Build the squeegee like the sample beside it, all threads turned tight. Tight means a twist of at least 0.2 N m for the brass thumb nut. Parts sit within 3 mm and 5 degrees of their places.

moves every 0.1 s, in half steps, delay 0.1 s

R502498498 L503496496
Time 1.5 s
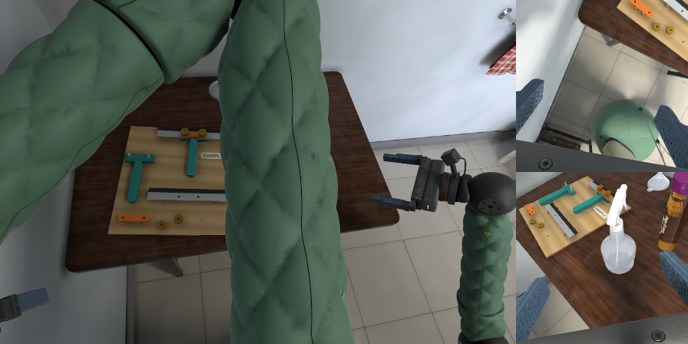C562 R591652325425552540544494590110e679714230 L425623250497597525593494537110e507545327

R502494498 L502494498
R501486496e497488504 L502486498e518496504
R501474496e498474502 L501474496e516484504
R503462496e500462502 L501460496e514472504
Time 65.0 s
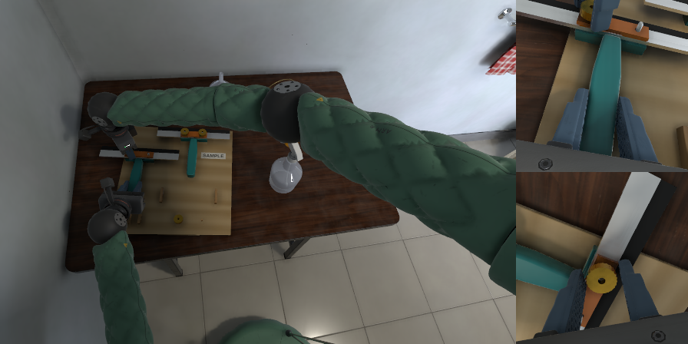C562 R421719372500600500425500566034e531611335 L429723347500557582600500500028e478681185

R504494499500390500500
R504496501498390500500
R502496498498392500500
R502496498500390500500
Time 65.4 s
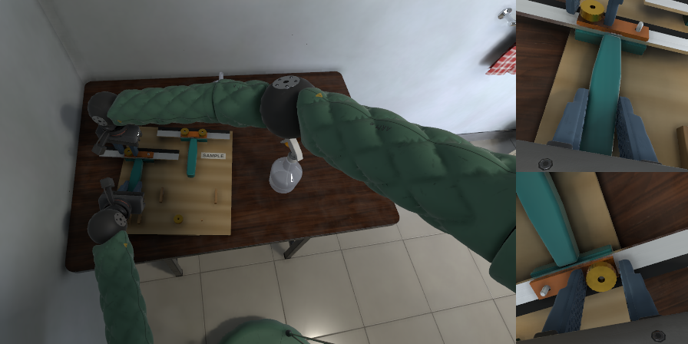C562 R421719372500600500400500490034e530609336 L429723347500557582600500500028e478681185

R504496499500390500500
R504496499500392500500
R502494498500396502466
R502494498500436502500
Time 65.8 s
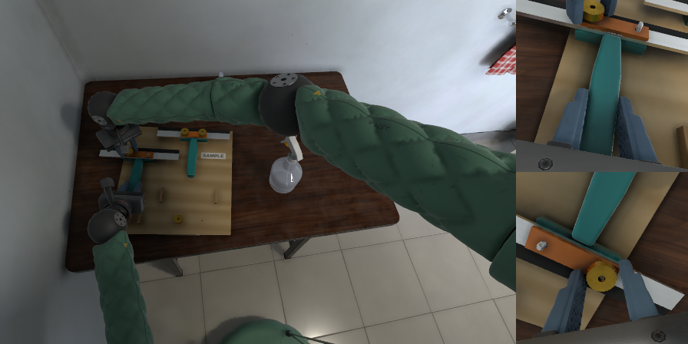C562 R421719372500600500438500421034e530608337 L429723347500557582600500500028e478681185

R504494499500476500500
hold
R502496498500508500500
R502496498500546500500
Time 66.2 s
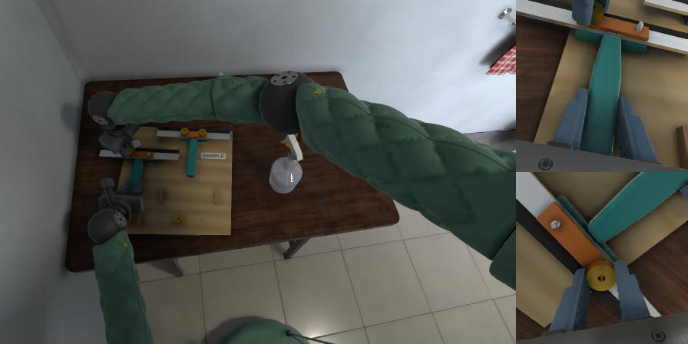C562 R421719372500600500454500411025e530607337 L429723347500557582600500499028e478681184

R502496498500586500500
R502496498500604500500
R504496499500610500500
R505496497500610500500
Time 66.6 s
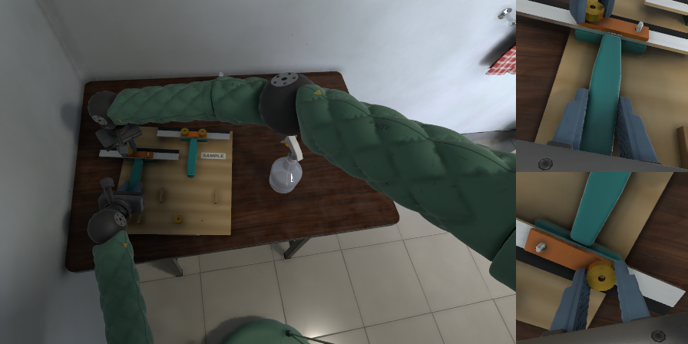C562 R421719372500600500411500455025e531608336 L429723347500557582600500500028e478681185

R503496496500610500500
R503496496500610500500
R502496498500608500500
R502496498500612500500
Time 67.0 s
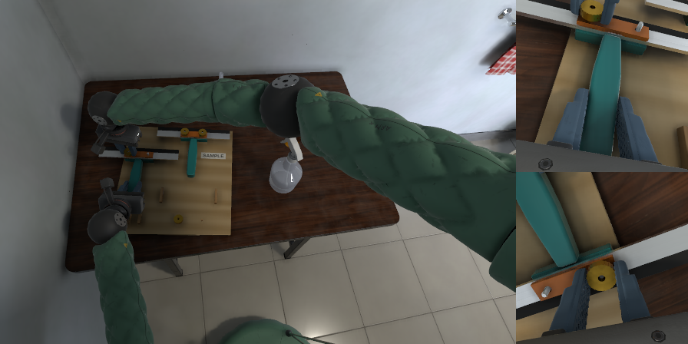C562 R421719372500600500406500534025e531610336 L429723346500557582600500500028e478681185

R502496498500610500500
R502496498500610500500e486534468
R502496498500608500500
R504498499500610502500
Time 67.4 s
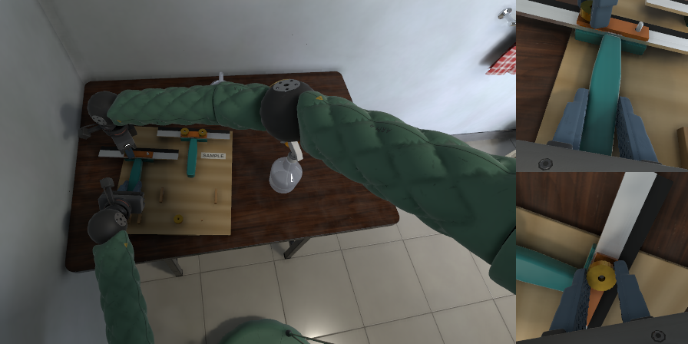C562 R421719372500600500460501591025e532614334 L428723347499558582600500501028e478681185

R502496498502612502500e481518477
R502496498500610500500
R502496498500612500500
R502496500500610500500
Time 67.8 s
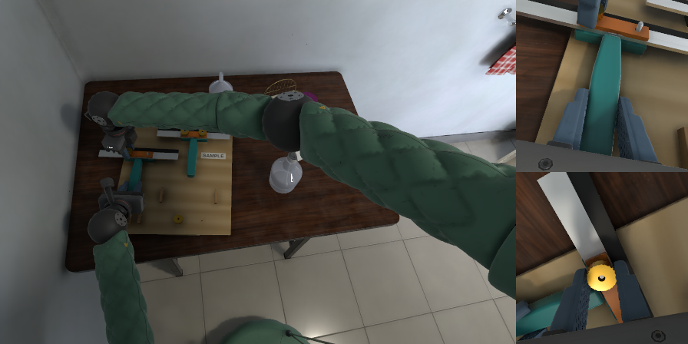C562 R421719372500600500540500592025e533617332 L429723347500558582600500500028e478681185

R502496500502610500500
R502496500502610500500
R502496500500612500500
R502496500500612500500
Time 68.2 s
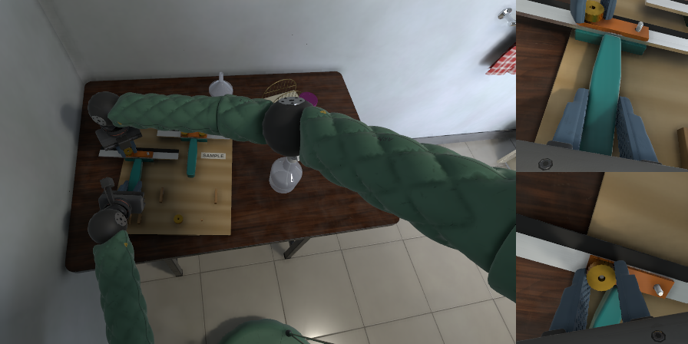C562 R421719372500600500594500534025e533619331 L429723347500557582600500500028e478681185

R504496501500610500500e479514475
R504496501502612500500
R504496499502610500500
R502496498500572500500
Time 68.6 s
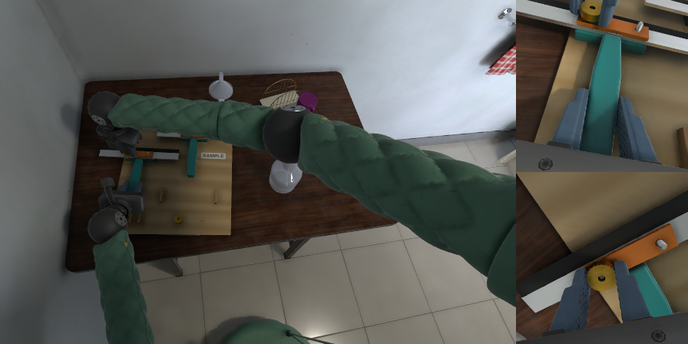C562 R421719372500600500589500454025e534623329 L429723347500557582600500500028e478681185

R502496500500530500500
hold
hold
R504496501500500500510
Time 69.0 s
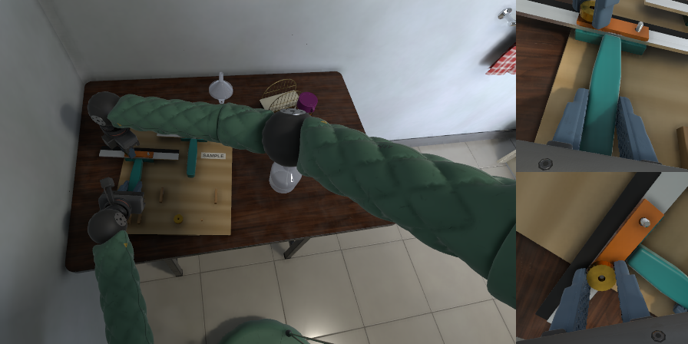C562 R421719372500600500576500435025e534623328 L429723347500557582600500500028e478681185

R504496501500500500509
hold
hold
R503496496500494500500
R503496496500460500500
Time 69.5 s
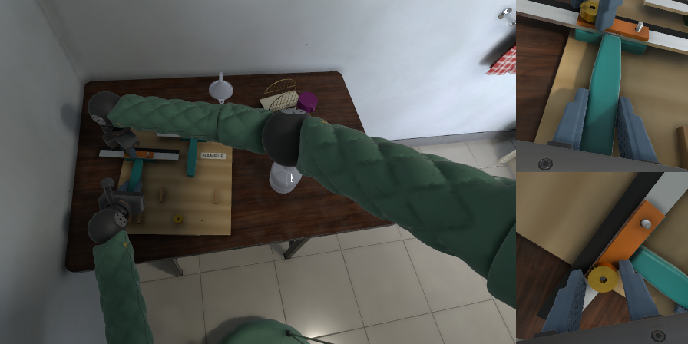C562 R421719372500600500576500436034e533623328 L429723347500557582600500500028e478681185

R502494498500420502500
R502494500500398502500
R504496501502396500500
R504496499502396500500
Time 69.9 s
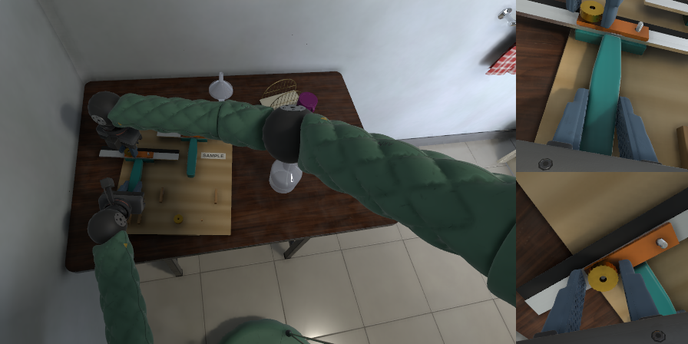C562 R421719372500600500599500488034e533620330 L429723347500557582600500500028e478681185

R504496499500396500500
R502494498498396500500
R502494498500394500500
R502496498500394502500
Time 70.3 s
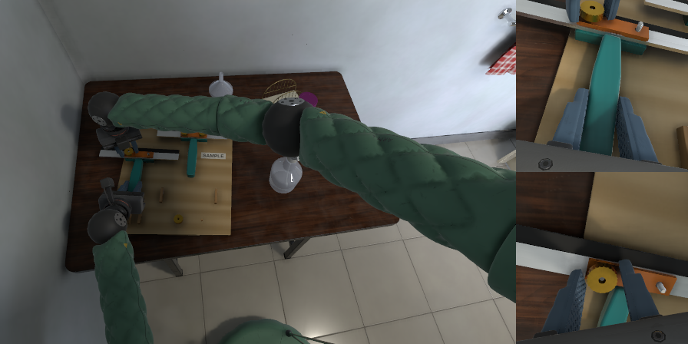C562 R421719372500600500580500561034e533617332 L429723347500557582600500500028e478681185

R502496498500392502500
R502494498500396500500
R502494498500398500500
R502496498500396500500
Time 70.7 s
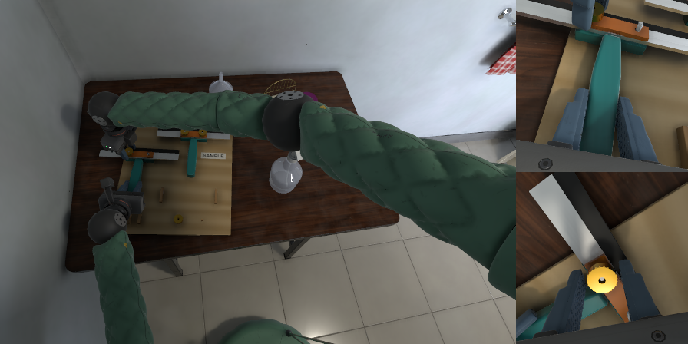C562 R421719372500600500513500599034e532615333 L429723347500557582600500500028e478681185

R504496499500398500500e478500485
R502496498500434500500
R504496499500476500500
hold
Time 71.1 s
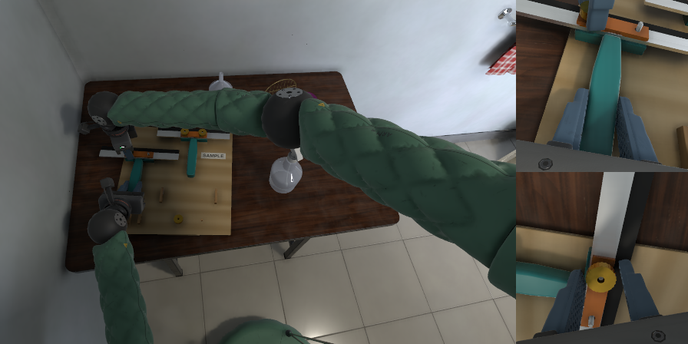C562 R421719372500600500457500590034e532615333 L429723347500557582600500500028e478681185

R504496499500500500466
hold
hold
hold
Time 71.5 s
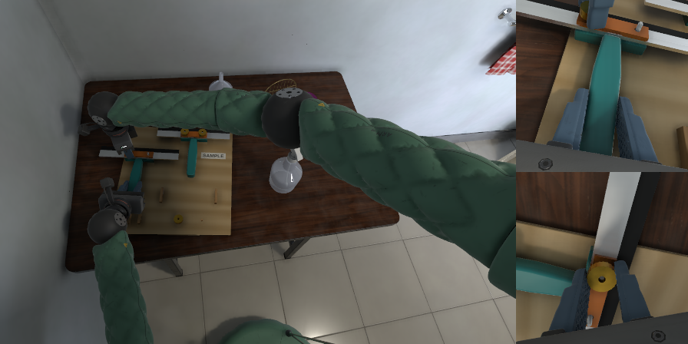C562 R421719372500600500456500590026e532615333 L429723347500557582600500500028e478681185

R502496498500504502500
R502496498500540502500
R502496498500580500500
R502496498500600500500
